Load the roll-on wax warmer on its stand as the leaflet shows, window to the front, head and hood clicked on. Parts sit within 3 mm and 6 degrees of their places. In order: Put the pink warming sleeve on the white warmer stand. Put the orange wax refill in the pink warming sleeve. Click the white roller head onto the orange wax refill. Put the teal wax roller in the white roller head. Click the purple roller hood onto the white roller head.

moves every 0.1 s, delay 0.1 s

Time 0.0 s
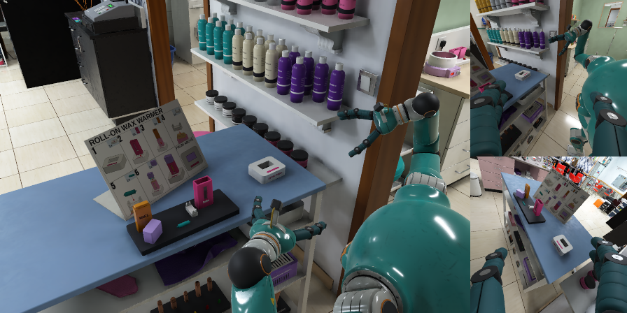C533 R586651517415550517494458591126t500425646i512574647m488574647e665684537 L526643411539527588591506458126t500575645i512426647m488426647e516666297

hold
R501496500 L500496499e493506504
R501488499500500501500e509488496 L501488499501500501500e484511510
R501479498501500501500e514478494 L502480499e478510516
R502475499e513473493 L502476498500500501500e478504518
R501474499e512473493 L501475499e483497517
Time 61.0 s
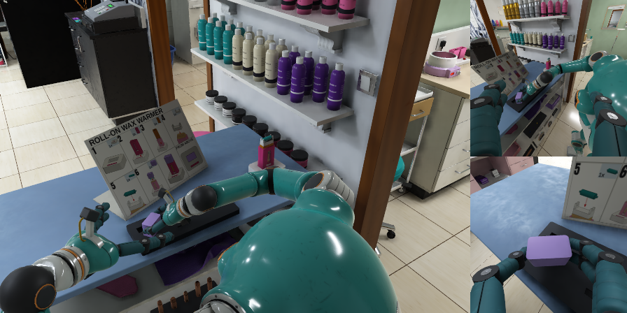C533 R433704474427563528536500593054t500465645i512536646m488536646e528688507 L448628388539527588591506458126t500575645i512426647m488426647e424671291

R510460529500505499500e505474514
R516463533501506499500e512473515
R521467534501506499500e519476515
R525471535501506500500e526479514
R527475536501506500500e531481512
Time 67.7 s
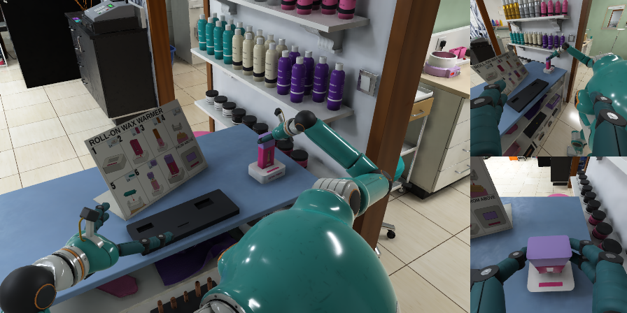C533 R527684566455563563581498559054t500465645i512536646m488536646e608684494 L448628389539527588591506458126t500575645i512426647m488426647e424671291

hold
hold
hold
R500501500
R500504499
R500505499
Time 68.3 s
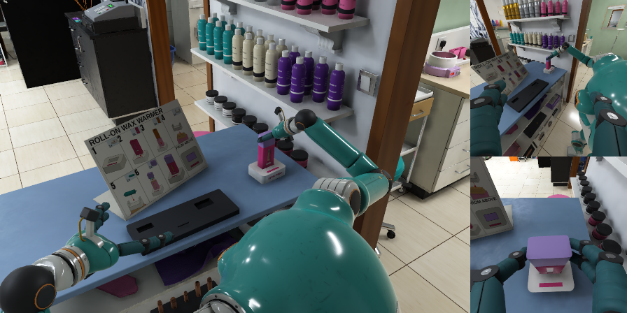C533 R527683566455563563581499559054t500465645i512536646m488536646e608683494 L448628388539527588591506458126t500575645i512426647m488426647e424671291

R500503500
R500501500
hold
hold
R500501500
hold
R500502500
hold
R501502500
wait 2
R500501500t500519495i500484497m500485497
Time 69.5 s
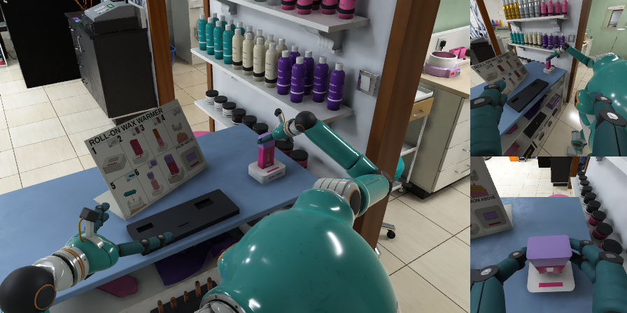C533 R527684566455563563580498559054t500465645i512536646m488536646e608684493 L448628388539527588591506458126t500575645i512426647m488426647e424671291

Rt500507499i500495499m500495499
Rt500499500i500501500m500501500
Rt500498500i500502500m500502500
Rt500497500i500503500m500503500
Rt500497500i500504500m500504500
R501499500t500496500
R502493498t500489500i500511500m500511500
R503487495t500481500i500518500m500518500
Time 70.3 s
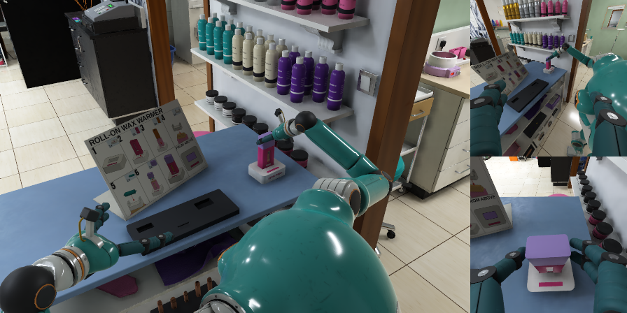C533 R527684566455563563581499559065t500459645i512541646m488541646e608684493 L448628388539527588591506458126t500575645i512426647m488426647e424671291

R506479492t500474500i500524500m500524500
R508474490t500481501i500519500m500519500
R508473488t500489500
R508476488t500496500
R507481490e504490501
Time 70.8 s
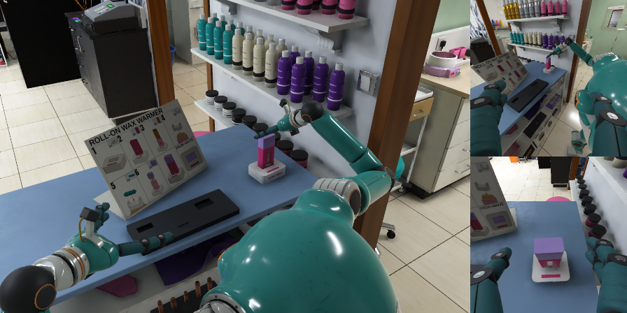C533 R531672561455563563581499559118t500432646i512567647m488567647e609680494 L448628388539527588591506458126t500575645i512426647m488426647e424671291

R505487493
R503492496
R502495498
R501497499
hold
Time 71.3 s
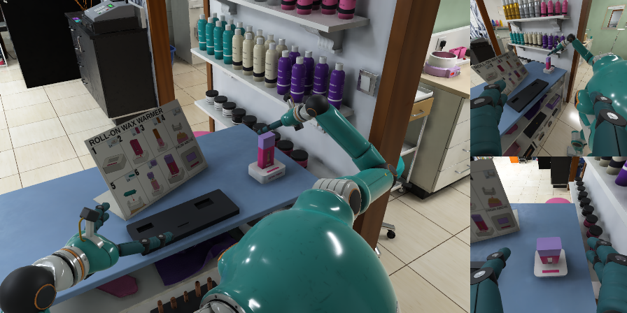C533 R533666558455563563581499559120t500430646i512568647m488568647e611677494 L448628388539527588591506458126t500575645i512426647m488426647e424671291

hold
R500500500
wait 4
R500499500
hold
hold
hold
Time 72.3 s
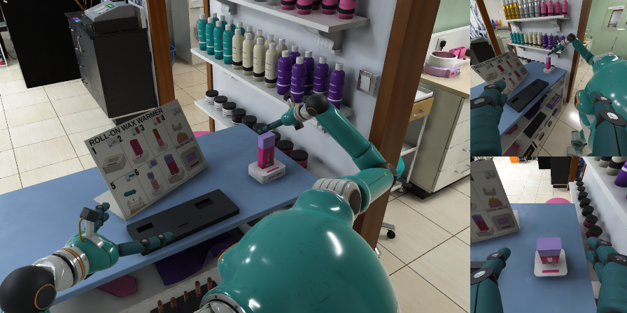C533 R533666558455563563581499559120t500430646i512568647m488568647e610677495 L448628388539527588591506458126t500575645i512426647m488426647e424671291

hold
hold
hold
hold
hold
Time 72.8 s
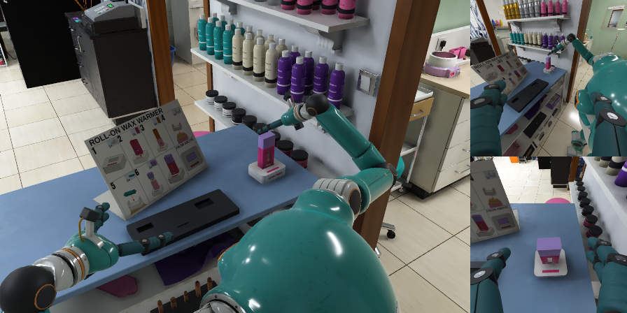C533 R533666558455563563581499559120t500430646i512568647m488568647e610677495 L448628388539527588591506458126t500575645i512426647m488426647e424671291

hold
hold
hold
hold
hold
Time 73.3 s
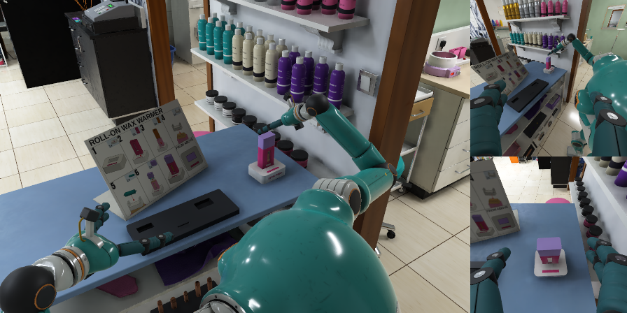C533 R533666558455563563581499559120t500430646i512568647m488568647e610677495 L448628388539527588591506458126t500575645i512426647m488426647e424671291

done
